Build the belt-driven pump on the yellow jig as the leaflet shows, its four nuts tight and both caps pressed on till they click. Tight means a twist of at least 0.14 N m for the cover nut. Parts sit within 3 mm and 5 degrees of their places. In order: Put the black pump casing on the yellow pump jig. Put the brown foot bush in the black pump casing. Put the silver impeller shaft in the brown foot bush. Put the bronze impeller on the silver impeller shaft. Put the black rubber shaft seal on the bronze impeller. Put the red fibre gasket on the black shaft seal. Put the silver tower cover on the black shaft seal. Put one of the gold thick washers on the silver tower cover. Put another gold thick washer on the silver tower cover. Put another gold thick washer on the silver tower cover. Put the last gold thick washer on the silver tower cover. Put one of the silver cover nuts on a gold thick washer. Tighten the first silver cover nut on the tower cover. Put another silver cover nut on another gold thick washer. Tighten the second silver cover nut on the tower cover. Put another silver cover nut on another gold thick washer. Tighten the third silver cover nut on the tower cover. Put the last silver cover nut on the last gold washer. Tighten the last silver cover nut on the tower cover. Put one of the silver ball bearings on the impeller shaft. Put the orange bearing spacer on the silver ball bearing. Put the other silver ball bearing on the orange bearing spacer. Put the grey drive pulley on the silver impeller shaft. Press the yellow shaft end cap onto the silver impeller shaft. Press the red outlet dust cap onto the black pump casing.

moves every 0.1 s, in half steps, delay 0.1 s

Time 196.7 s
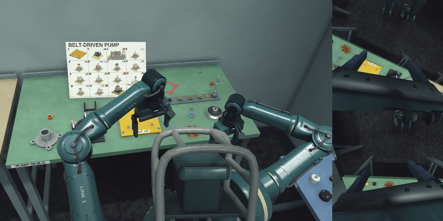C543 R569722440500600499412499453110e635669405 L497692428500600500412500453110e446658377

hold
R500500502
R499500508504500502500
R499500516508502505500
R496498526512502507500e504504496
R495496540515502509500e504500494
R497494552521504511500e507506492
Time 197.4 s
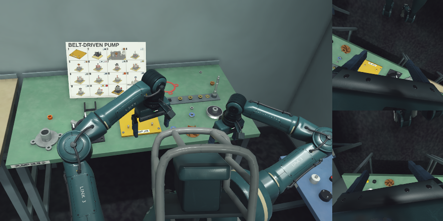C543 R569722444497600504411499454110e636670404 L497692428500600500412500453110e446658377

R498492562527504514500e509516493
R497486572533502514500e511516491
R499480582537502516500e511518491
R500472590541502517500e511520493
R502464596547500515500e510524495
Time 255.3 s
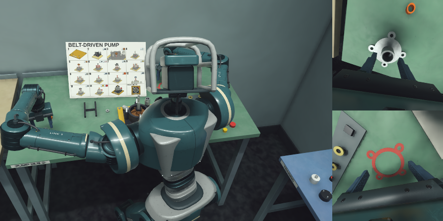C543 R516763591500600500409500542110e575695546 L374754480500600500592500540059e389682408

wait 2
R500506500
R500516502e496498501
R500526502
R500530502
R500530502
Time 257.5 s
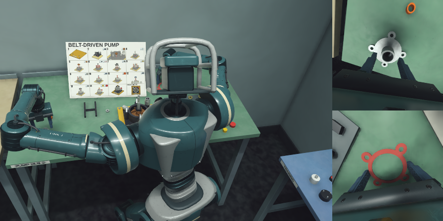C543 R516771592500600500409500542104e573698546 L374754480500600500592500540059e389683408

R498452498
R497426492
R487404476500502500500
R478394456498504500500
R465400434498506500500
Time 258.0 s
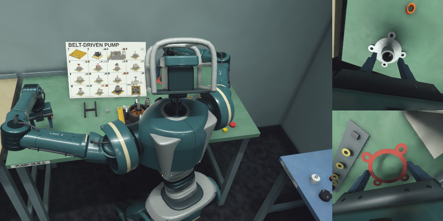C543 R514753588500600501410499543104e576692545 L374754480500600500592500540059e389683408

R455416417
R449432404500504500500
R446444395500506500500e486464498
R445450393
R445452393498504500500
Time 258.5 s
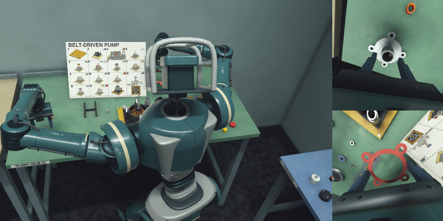C543 R502733564500600501412500548104e576682544 L374753480500600500592500540059e389683408

R443452393498506502500
R443452393498506502500
R445452391498504500500
R445460391500504500500e437462491
R446490395500504500500e435468489
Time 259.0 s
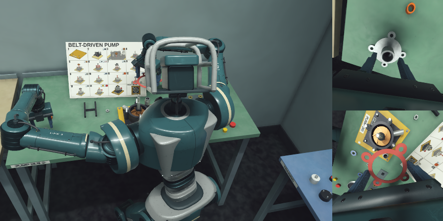C543 R488721535500600501414500551104e564674544 L374754480500600500592500540059e389682408

R451522406e436490493
R468560441498502500500e457518502
R487586478e479534507
R498588498
R502574500
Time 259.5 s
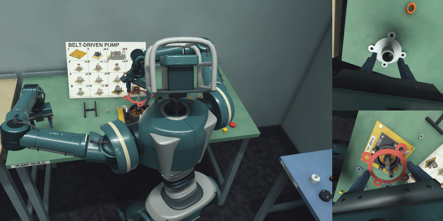C543 R479731519501600500415500553104e551673543 L374754480500600500592500540059e389682408

R500558502
R500544502
R500526500
R502514500
R500504500
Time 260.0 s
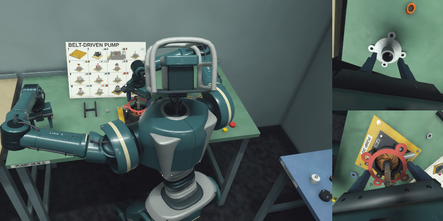C543 R479745519500600500415500553104e550680544 L374754480500600500592500540059e389682408

hold
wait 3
L500502500
R502502502 L502506498
R502504502 L503510496
L503512496
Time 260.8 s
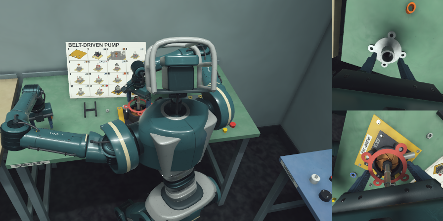C543 R480746519500600500415500553104e550681545 L374754480500600500592500540059e389683408

R500504500 L503510496
R500506500 L503510496
R500510500 L502510498498500500500
R500510500 L502512498
R500510500 L500512498
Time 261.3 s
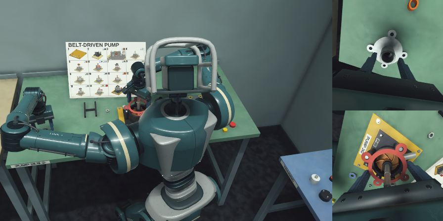C543 R480747519500600500415500553104e550682545 L375757479500600500592500540059e389684407

R500508500 L500510498
R500506500500502500510 L500510500
R500504500 L500512500
L500512500
L500510500
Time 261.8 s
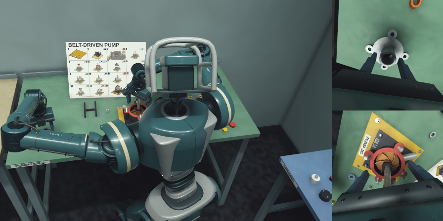C543 R480749519500600500416500554110e550683545 L375760479500600499592500540059e388685408

L500510500
L500510500
L500512500
L500512500
L500510500
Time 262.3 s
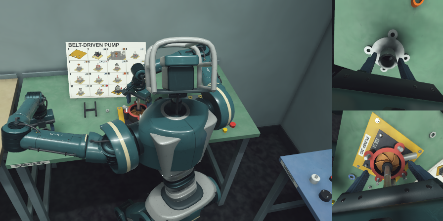C543 R480749519500600500416500554110e550683545 L375763479500600499592501540059e388686408

L500508500
hold
hold
L500500500500500500476
hold
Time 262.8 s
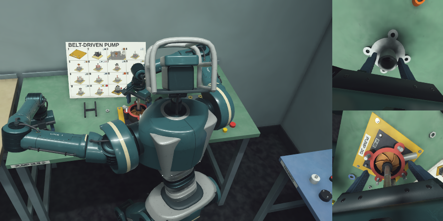C543 R480749519500600500416500554110e550683545 L375765479500600499592501540059e388686409

hold
hold
hold
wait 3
R500488500 L500488500
R504474503500502500500 L502474502
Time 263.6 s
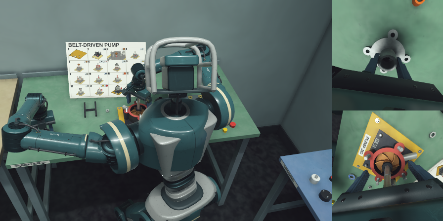C543 R480749519500600500416500554110e550683545 L375765479500600499592500540046e388686409

R514458514500508500500 L515454508
R530452531500516500460 L536438513500502500500
R554464558500526500460 L567430526502504500500e505468509
R576486578500534500460 L592432537500506500500e507462523
R586506587500538500460 L607438542500506500500e509462536
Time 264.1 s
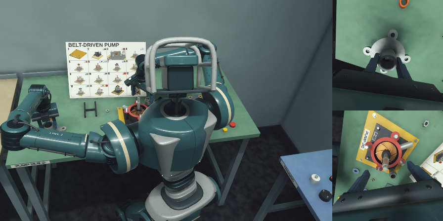C543 R484740524500600500421500561105e559679545 L380755481500600500592500539046e389682408

R586520589500538500460 L611442542500506500500e512464546
R587526585500540500460 L611448540500506500500e515466553
R590528580500542498462 L609448542500506498500e520464559
R597528572500544498500 L611448544500506498500e525462564
R602530567500544500500 L611448542500506500500e531462569
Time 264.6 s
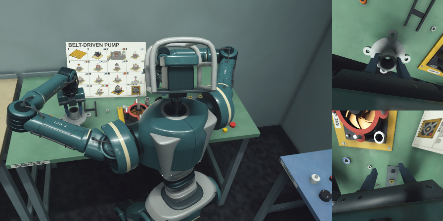C543 R509744549500600500450500587056e584683543 L411738493500600500594500533046e392672421

R605530557502544500500 L611448542500506500500e536464572
R608530550502544498500 L611448542500506500500e544462573
R611528542500542498500 L609450542500506500500e552462572
R614528535500542500500 L609450542500506500500e559464571
R617528529500540500500 L613450542500506498500e565468570
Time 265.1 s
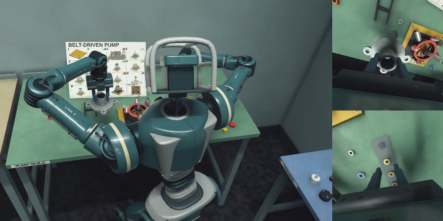C543 R536752564500600500489500599036e605689533 L441725505499600499596501528046e403662440

R616526523500538500500 L613450544500506498500e571470569
R606526519500534498500 L613460544502506500500
R594522518500528498500 L611476542502506500500
R577518515500520500500 L592510535500504500500
R559514510502514500500 L565540525500504498500
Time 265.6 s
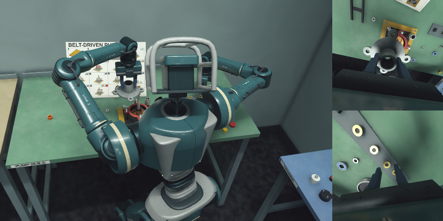C543 R565759571500600500522500598036e620694520 L471714516499600500597501523046e423655459

R535508507502510498500 L533550513
R520502505 L508540503
R508500501500502500500 L498524500
L498512500
hold
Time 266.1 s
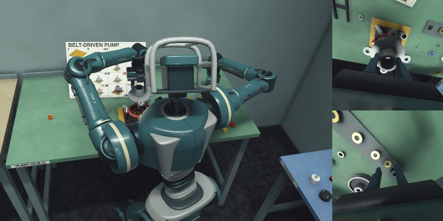C543 R575761573500600501530499595036e624695516 L480724519500600500598500521046e428659466

L498500500
hold
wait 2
L500500500
L498500502
L498500502
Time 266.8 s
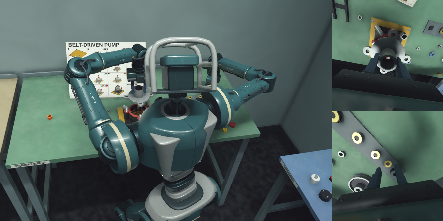C543 R575761572500600500530500595036e624695516 L480725520500600500598500521046e428660466

L500500502
L500502502
L500506500
L500512500
L500516500
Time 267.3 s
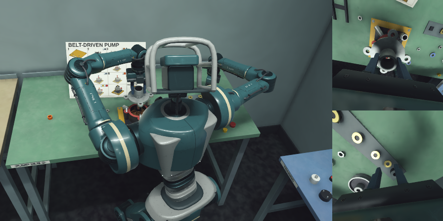C543 R575761572500600500530500595036e624695516 L480726520500600500598500521046e428660466

L500518500
L500522498
L500524498
L500524500
L500524500
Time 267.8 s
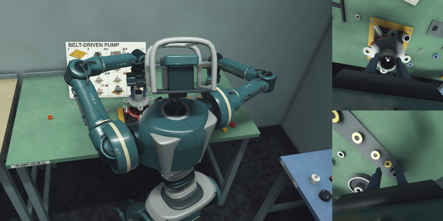C543 R575761572500600500530500595036e624695516 L480732520500600500598500521046e427663467

L500522500
L500520500
L500516500
L500512500498498502500
L500506500
